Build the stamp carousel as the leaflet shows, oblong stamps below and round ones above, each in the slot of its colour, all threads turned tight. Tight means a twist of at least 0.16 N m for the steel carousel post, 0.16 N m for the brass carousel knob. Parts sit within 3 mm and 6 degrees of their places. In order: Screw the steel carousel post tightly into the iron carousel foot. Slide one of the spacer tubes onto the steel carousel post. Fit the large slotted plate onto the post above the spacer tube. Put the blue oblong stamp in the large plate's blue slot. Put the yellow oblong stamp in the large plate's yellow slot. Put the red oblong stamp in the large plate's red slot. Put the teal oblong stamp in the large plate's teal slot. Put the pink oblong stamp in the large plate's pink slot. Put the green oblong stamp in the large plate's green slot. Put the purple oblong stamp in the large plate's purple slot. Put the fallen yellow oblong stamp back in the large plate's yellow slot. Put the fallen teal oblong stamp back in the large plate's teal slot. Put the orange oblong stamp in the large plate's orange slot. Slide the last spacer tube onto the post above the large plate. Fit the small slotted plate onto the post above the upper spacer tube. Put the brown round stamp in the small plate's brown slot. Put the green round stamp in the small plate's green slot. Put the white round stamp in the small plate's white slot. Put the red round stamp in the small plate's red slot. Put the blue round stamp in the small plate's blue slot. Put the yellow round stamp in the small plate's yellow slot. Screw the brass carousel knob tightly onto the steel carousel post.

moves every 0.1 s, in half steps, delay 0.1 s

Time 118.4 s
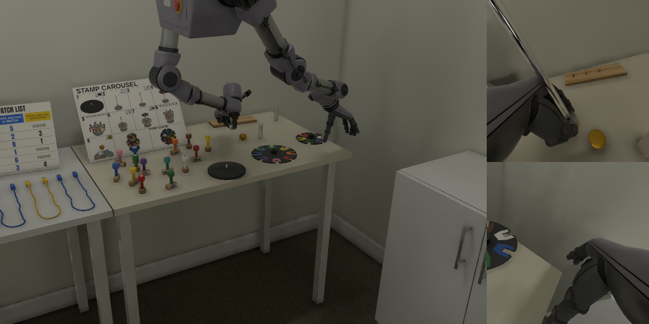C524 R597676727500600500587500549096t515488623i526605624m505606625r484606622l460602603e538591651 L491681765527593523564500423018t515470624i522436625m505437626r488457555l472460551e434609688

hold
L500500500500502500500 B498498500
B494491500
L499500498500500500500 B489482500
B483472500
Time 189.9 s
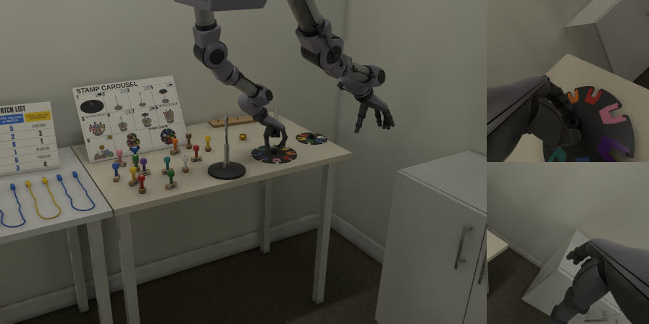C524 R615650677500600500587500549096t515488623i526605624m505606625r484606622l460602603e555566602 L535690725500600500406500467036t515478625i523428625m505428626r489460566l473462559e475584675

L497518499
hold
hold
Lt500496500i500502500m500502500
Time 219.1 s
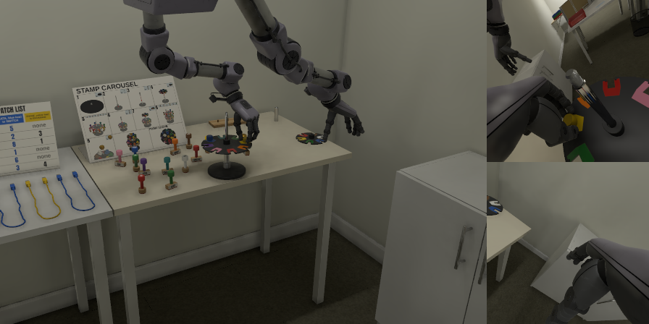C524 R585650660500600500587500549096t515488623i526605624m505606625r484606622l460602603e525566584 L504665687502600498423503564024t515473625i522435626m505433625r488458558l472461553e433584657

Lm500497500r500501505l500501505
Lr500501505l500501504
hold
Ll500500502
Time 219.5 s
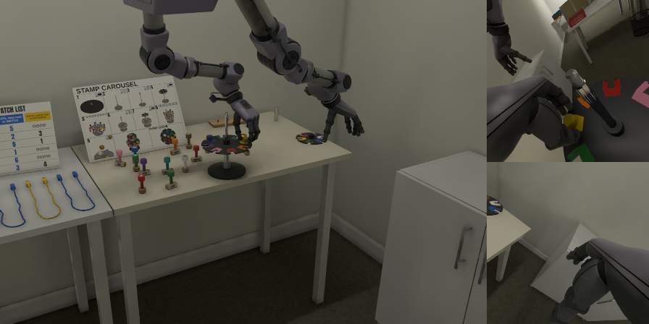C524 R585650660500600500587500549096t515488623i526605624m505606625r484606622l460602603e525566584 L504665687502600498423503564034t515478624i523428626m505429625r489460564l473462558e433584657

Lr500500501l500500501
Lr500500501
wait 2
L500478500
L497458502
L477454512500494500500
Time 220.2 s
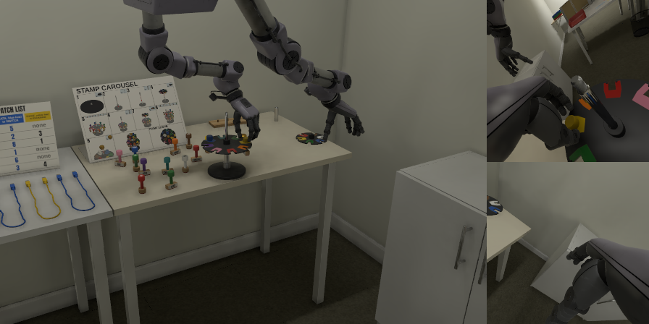C524 R585650660500600500587500549096t515488623i526605624m505606625r484606622l460602603e525566584 L504662687502600499423503564035t515478624i523428626m505429625r489460566l473462559e432584657

L455468522498486501500
L432484534498480501500
L417500541500476500500
L410508545501474502500
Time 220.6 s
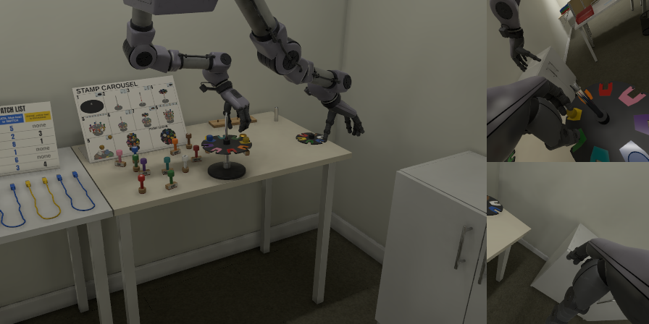C524 R585650660500600500587500549096t515488623i526605624m505606625r484606622l460602603e525566584 L494656693502600498417502555035t515478624i523428626m505429625r489460566l473462559e419581661

L408508545501472502500
L412510544500472500500
L411516543500474500500
L416530539501474502500
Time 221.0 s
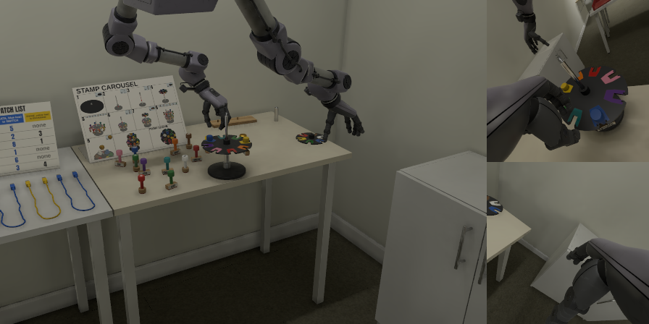C524 R584650660500600500587500549096t515488623i526605624m505606625r484606622l460602603e525566584 L474659703501600499407501537035t515478624i523428626m505429625r489460566l473462559e401572668

L420540535501474502500
L440542524501478502500
L459536517501484502500
L481522507
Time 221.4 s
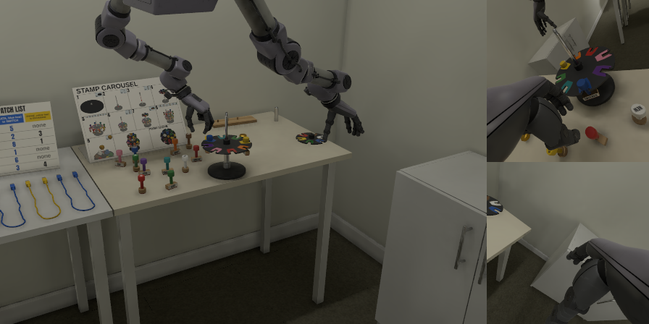C524 R585650660500600500587500549096t515488623i526605624m505606625r484606622l460602603e525566584 L459666709500600500402500521035t515478624i523428626m505429625r489460566l473462559e394567671

hold
L500500500
hold
L500502500
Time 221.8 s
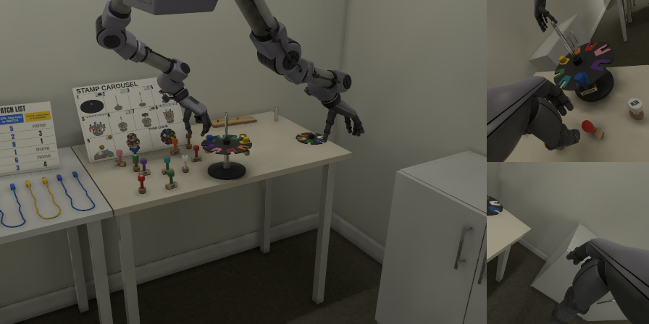C524 R585650660500600500587500549096t515488623i526605624m505606625r484606622l460602603e525566584 L458668710500600500402500519035t515478624i523428626m505429625r489460566l473462559e394567671

L500520496
L498540489500504500500
L498548485
L497546488500504500500
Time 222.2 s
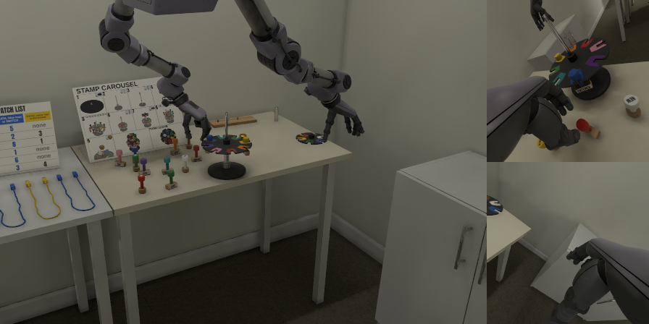C524 R585650660500600500587500549096t515488623i526605624m505606625r484606622l460602603e525566584 L457674708500600500402500520035t515478624i523428626m505429625r489460566l473462559e397570670

L497538492500504500500
L501530497
L500518500
L500506500
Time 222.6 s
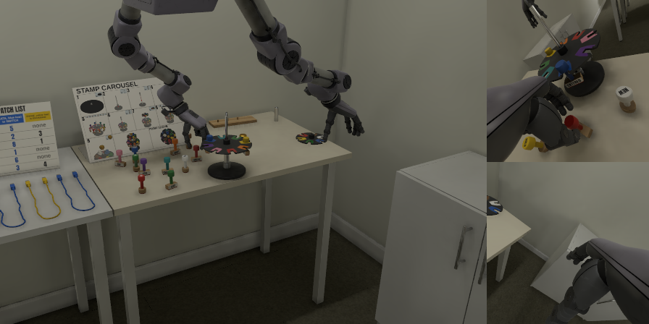C524 R585650660500600500587500549096t515488623i526605624m505606625r484606622l460602603e525566584 L457682707500600500403500522035t515478624i523428626m505429625r489460566l473462559e405574669

hold
Lt500498500i500503500m500502500
Lt500494500i499506500m500505500
Li499506500
Lt500495500i499506500m500505500
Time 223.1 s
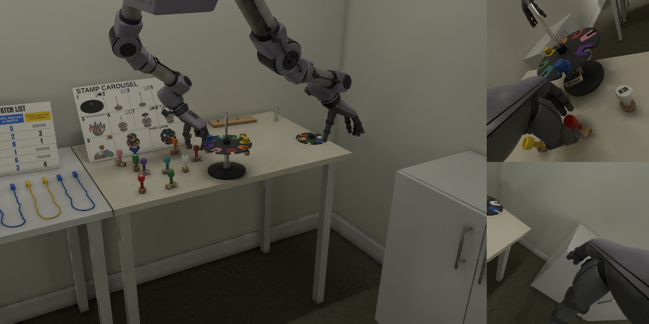C524 R585650660500600500587500549096t515488623i526605624m505606625r484606622l460602603e525566584 L457682707500600500403500522031t515476624i522431626m505431625r489460566l473462559e406574669

Lt500495500i499506500m500505500
Lt500495500i499506500m500505500
Li499507500m500505500
Lt501498499i500503499m500501499
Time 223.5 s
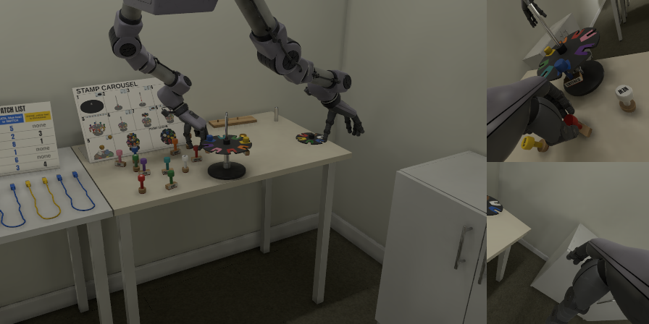C524 R585650660500600500587500549096t515488623i526605624m505606625r484606622l460602603e525566584 L457682707500600500403500522019t515471625i522438626m505436626r489460566l473462559e406574669

Lt501493497i500504498m500502498r500500499l500500499
Lt501488497i500504498m500503498r500500497l500500497
Lt501490498m500503499
Lt501492498r500500497
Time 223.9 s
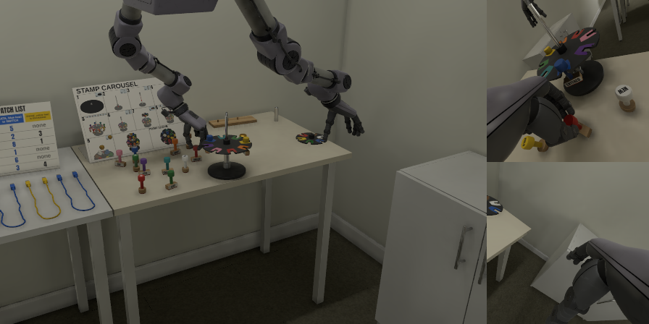C524 R585650660500600500587500549096t515488623i526605624m505606625r484606622l460602603e525566584 L457682707500600500403500522018t515471624i522439626m505437625r489460565l473462559e406574669

Lr500500497l500500498
Ll500500498
Lr500500497l500500498
L500496500r500499497l500499498
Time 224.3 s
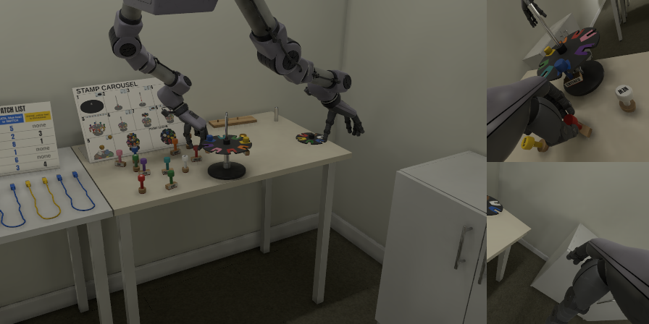C524 R585650660500600500587500549096t515488623i526605624m505606625r484606622l460602603e525566584 L457682707500600500403500522017t515470624i522438626m505437625r489460561l473462555e406574669

L498478501t500494499i500504499m500503499l500499498
L496454500t500495499
L485432488m500502499r500499500l500499499
L473418470t501495499i500503499l500499500
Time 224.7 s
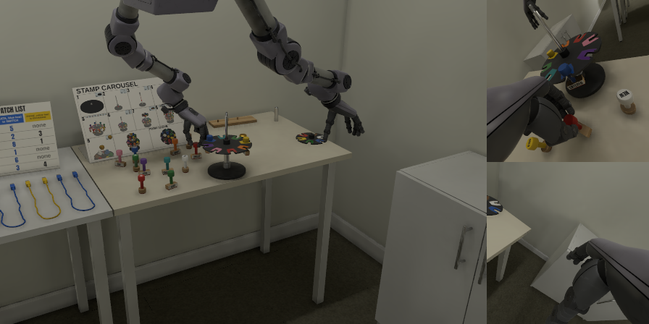C524 R585650660500600500587500549096t515488623i526605624m505606625r484606622l460602603e525566584 L457677707500600500402500522018t515470624i522439626m505437625r488459558l473461553e401572669

L465412453500502500500
L467416445500504500500t501494499l500500501
L476430430i500504499
L486446414499502498500
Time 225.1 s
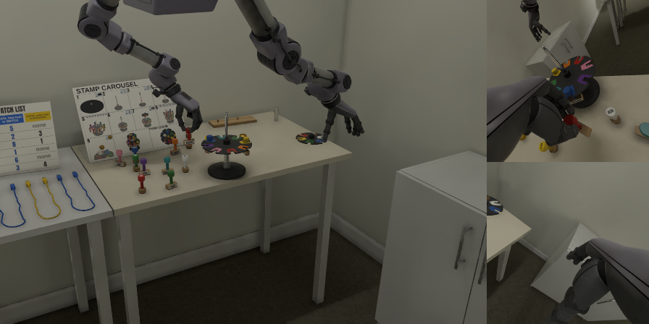C524 R584650660500600500587500549096t515488623i526605624m505606625r484606622l460602603e525566584 L450659699499600500403499524018t515471624i522439626m505437625r488458558l472461553e380556669

L497466400499502498500
L509486395
L518496391500502500500
L521498396500504500500t500495499i500503499
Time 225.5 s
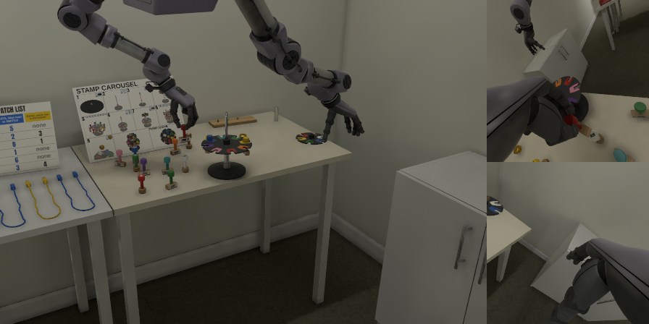C524 R585650660500600500587500549096t515488623i526605624m505606625r484606622l460602603e525566584 L449651678500600500403500525018t515470624i522439626m505437625r488458558l473461554e371552658

L535502402t500496499r500500501
L549508409500504500500l500500501
L572516430
L587522454497504499500m500501500r500501501
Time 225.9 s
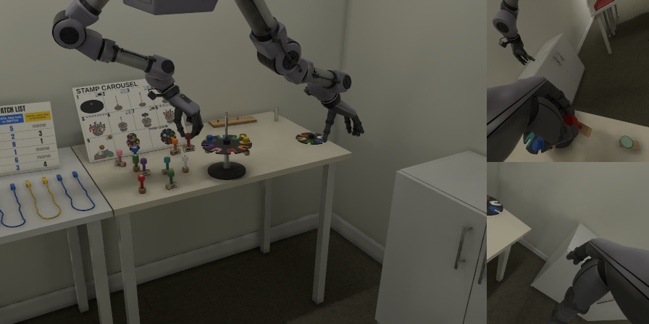C524 R584650660500600500587500549096t515488623i526605624m505606625r484606622l460602603e525566584 L456652657500600501404500527018t515471625i522439626m505437625r488458559l473461554e375561630

L600526481
L600528500500502500500
L604530510500502500500t500495498m500502499
L599530513500502500500t500494498
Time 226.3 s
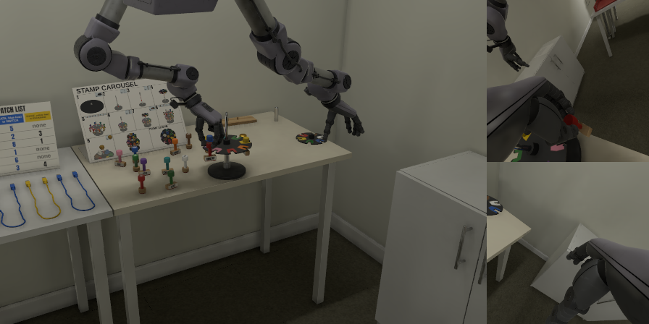C524 R585650660500600500587500549096t515488623i526605624m505606625r484606622l460602603e525566584 L474656651500600500404500529018t515471624i522439626m505436625r488459560l473461554e396575617

L582524514500502500500r500499499l500500499
L560516509t501494499
L532508506
Lt501496499
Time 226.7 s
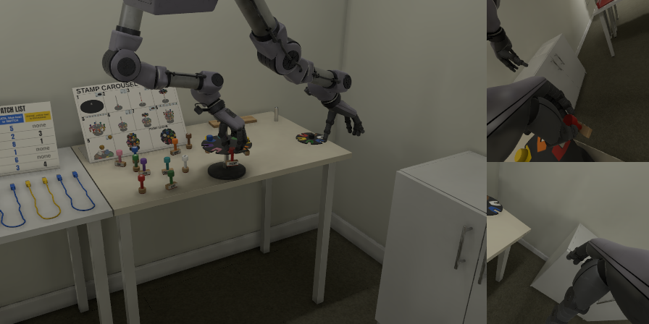C524 R585650660500600500587500549096t515488623i526605624m505606625r484606622l460602603e525566584 L494662654500600499405500531018t514470624i522439626m505436625r488458559l473461554e414582618

Lr500500501l500500501
L499500498m500502500
L499500503r500501501
L493502514501502497500
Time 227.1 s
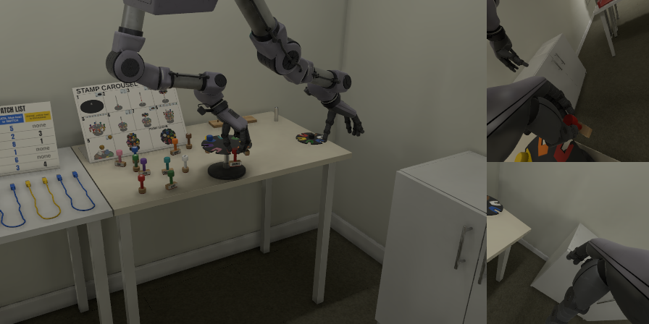C524 R585650660500600500587500549096t515488623i526605624m505606625r484606622l460602603e525566584 L495663654500600500405500530018t515471624i522439626m505436625r488458560l473461554e415582619

L486502530501502494500
L484502534
L487502532
L494502528
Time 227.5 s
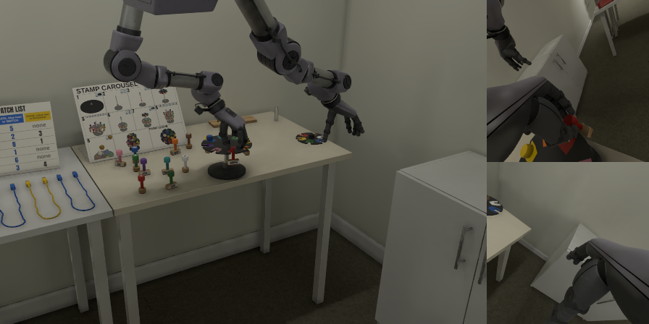C524 R585650660500600500587500549096t515488623i526605624m505606625r484606622l460602603e525566584 L493663659502600500405502531018t515471624i522439626m505437625r488459560l473461555e412582624

L493504526
L495508518
L497512507t500497499i500502499
Lt500499500i500501500m500501500
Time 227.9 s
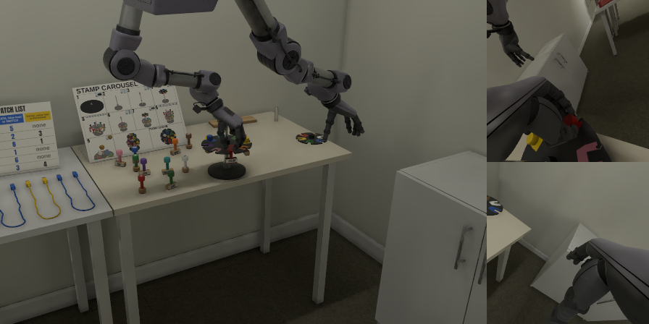C524 R585650660500600500587500549096t515488623i526605624m505606625r484606622l460602603e525566584 L492664664502600500405502531018t515471624i522439626m505437625r488459560l473461555e411583630

Lt500501500i500499500m500499500
hold
Lt500501500i500499500m500498500
Lt500501500i500498500
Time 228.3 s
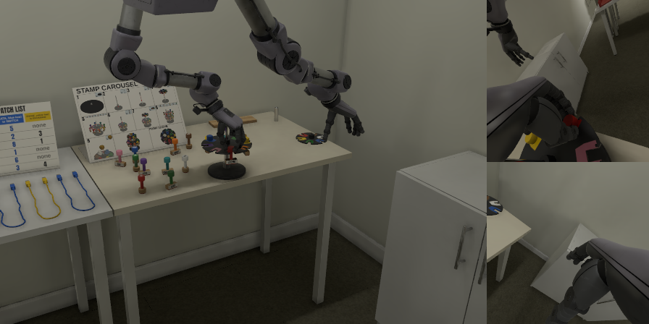C524 R585650660500600500587500549096t515488623i526605624m505606625r484606622l460602603e525566584 L492665664502600500405502531021t514472624i522437626m505435626r488459560l473461555e411583630

Lt500503500i500497500m500497500
Lt500506500i501492500m500494500r500500502l500501501
Li501492500r500501504l500501503
Lt501503500r500501504l500501504
Li500498500r500501503
